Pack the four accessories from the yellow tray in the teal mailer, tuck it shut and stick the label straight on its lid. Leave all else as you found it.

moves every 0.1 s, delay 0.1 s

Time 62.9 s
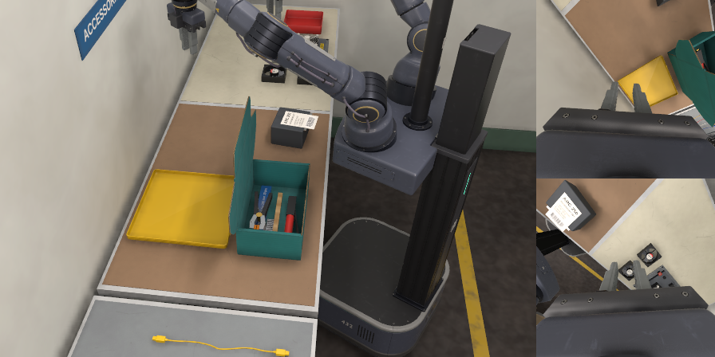C542 R500718684500600500427500569026e577654684 L441704600500600500573500432025e501665548

R502499500 B482509568
B481510571
B480510574
B479511578
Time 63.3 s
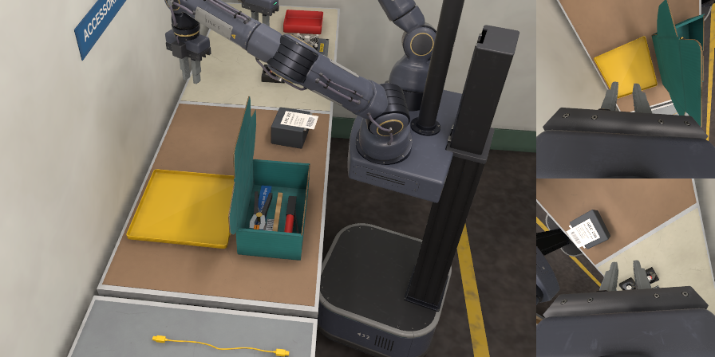C542 R489718652500600500415500552026e564654668 L449704558500600500586500448025e519665518

B480510575
B481510572
B482509567
B484509563
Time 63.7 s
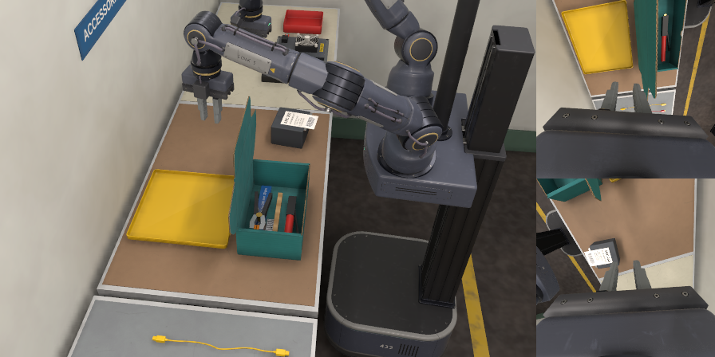C542 R485718617500600500405500532026e554654649 L467704516500600500595500469025e543665493

B486507554
B489506543
B492505531
B495503521
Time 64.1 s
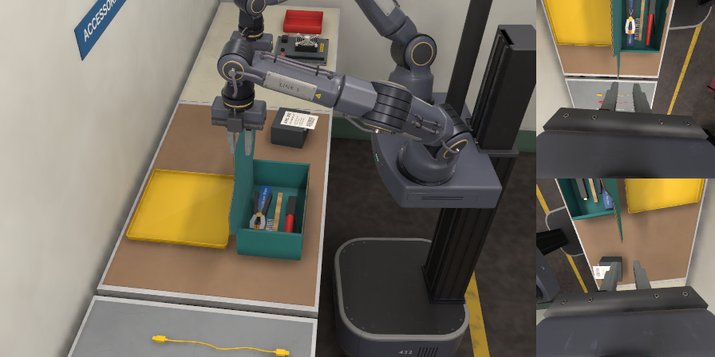C542 R486718592500600500401500517026e550654636 L484704490500600500599500484025e561665481

hold
hold
hold
hold
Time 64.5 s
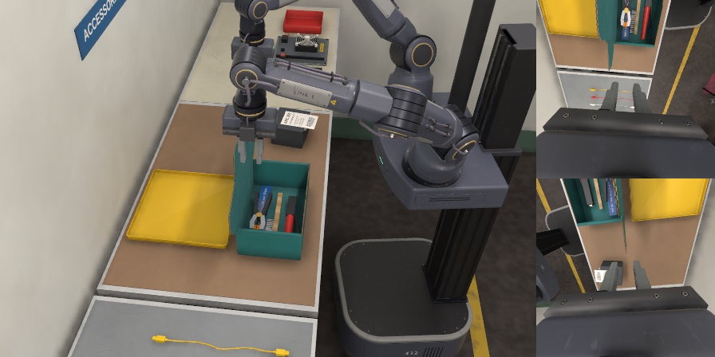C542 R486718589500600500401500514026e550654635 L486704487500600500599500486025e562665480

hold
hold
hold
R501500501
R501504501e499506499 L501504501e498506501
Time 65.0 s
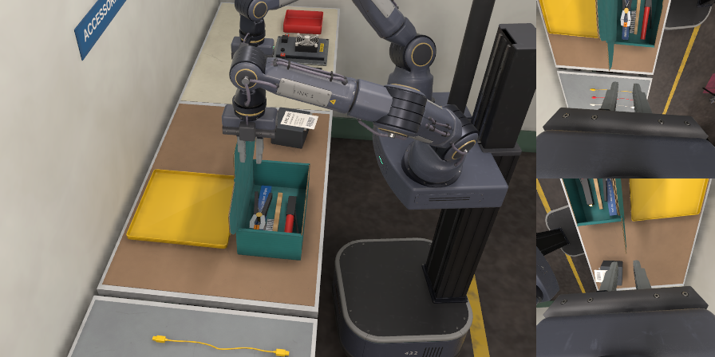C542 R487718589500600500401500514026e550654635 L487704486500600500599500486025e562665480

R501512501e499514499 L501512501e498514501
R501520501e498521500 L502520501e499521500
R501524501e498523500 L502524501e499523499
R502526501e498523500 L501525501e499523499
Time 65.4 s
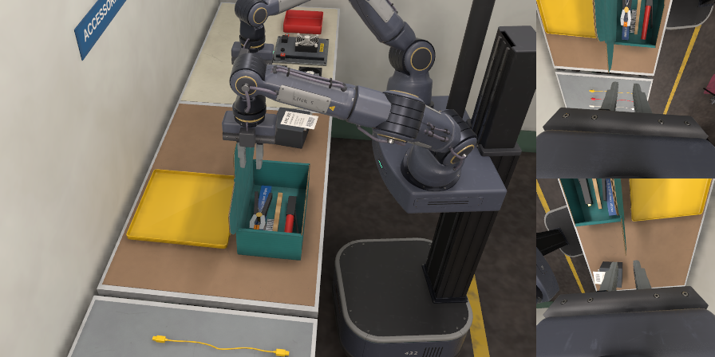C542 R487725589500600500401500514026e550661635 L487710486500600500599500486025e563672479

R501522501e499522499 L501522501e498522500
R501518501e499521499 L502518501e498521501
R501514500e500521499 L502514501e498521502
R501507501e499514499 L501506501e497514503
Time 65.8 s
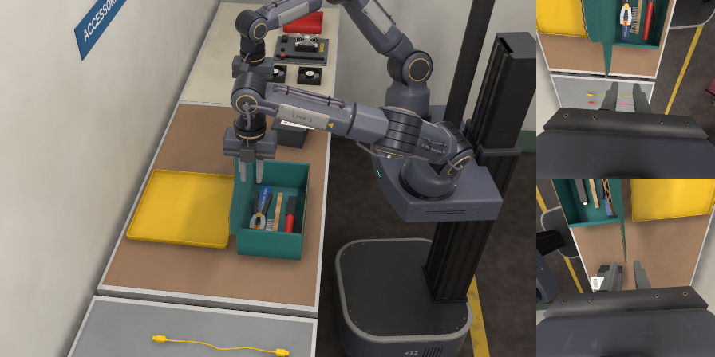C542 R487735589501600500401501514026e550670635 L487720486500600500599500486025e563681479

R501501501
hold
hold
hold
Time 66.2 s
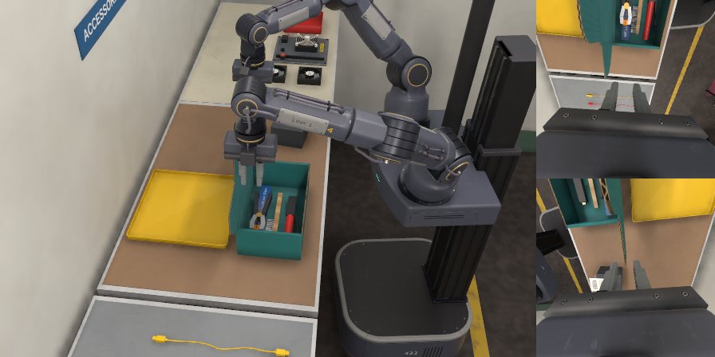C542 R487736589500600500401500514026e550671635 L487721486500600500599500486025e562682480

L494509501
L486518501500500501500
L478526501
L475529502
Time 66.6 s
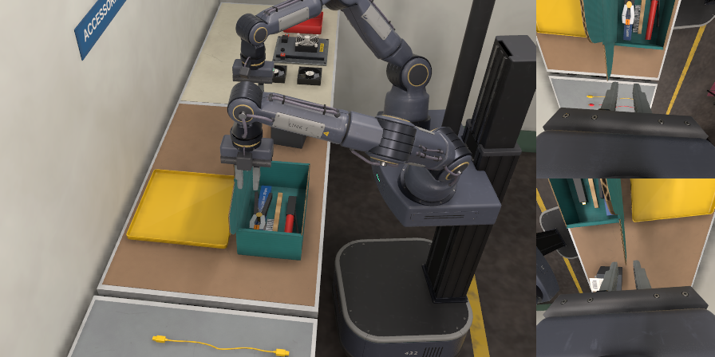C542 R487736589500600500401500514026e550671635 L482726486499600500599501486025e558686480

L478525502499499500500
L485516501499499500500
L494508501
hold
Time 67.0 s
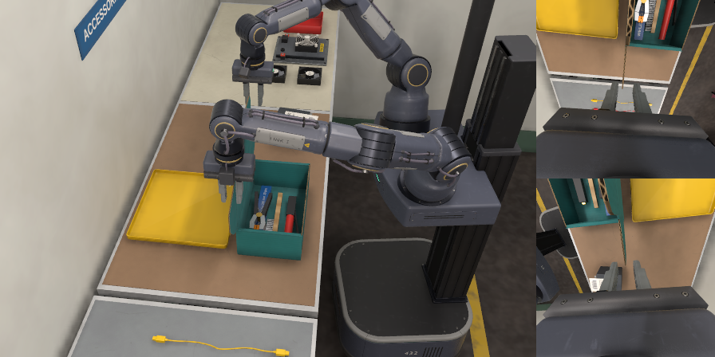C542 R487736589500600500401500514026e550671635 L473736487500600500599500487025e551692483

L501499500500500500500
hold
L501499501
R501501501 L502500501
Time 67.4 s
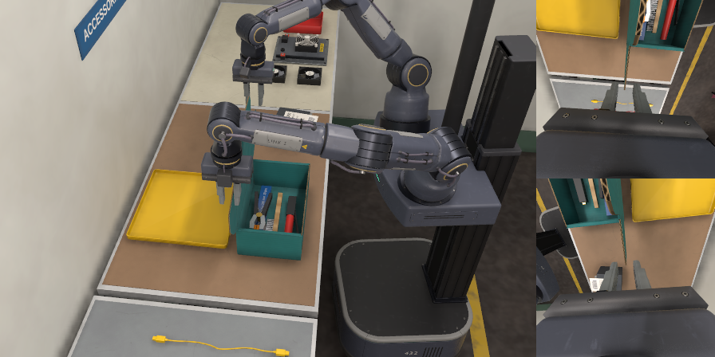C542 R487736589500600500401500514026e550671635 L473736487500600500599500487025e550692484

R502508500 L502507501
R502516499 L501515501
R501522498 L501521501
R501523498500499500500 L501522501
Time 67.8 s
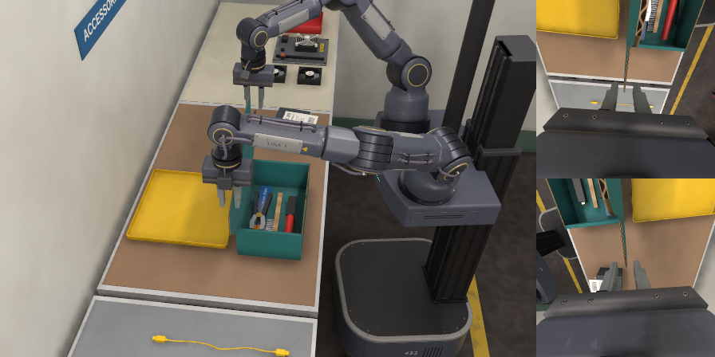C542 R487741588500600500401500515026e549672635 L473741487500600500599500487025e551693481

R501521499 L501520500
R501516499 L501515501
R501509500 L502508501e499507496
hold
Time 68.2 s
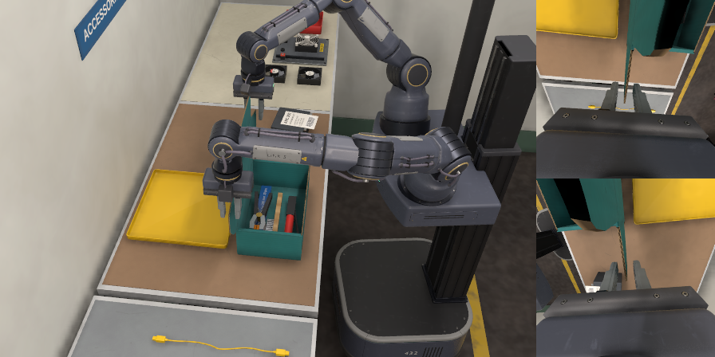C542 R487749587501600500401501514026e547674635 L473749487500600500599500487025e551696479

hold
R501499500500500501497 L501499502500500500497
hold
L501499501
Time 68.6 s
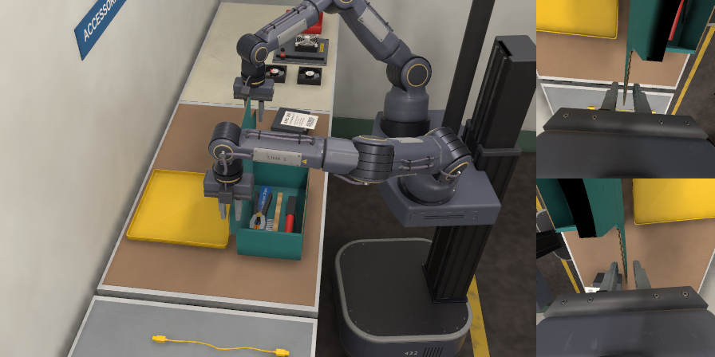C542 R487749587500600500401500514026e547674635 L473749487500600500599500487025e551696479

R501499501
R501499501499500500497
L501499501500500500497
R501499501500500500497
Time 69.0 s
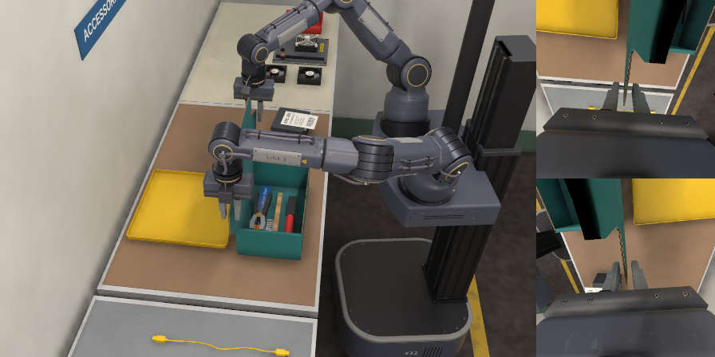C542 R487749587500600500401500514020e547674635 L473749487500600500599500487019e551696479

L501499501500500501497
R501500501500500500497
L501499500500500500497
R501499501500500500497
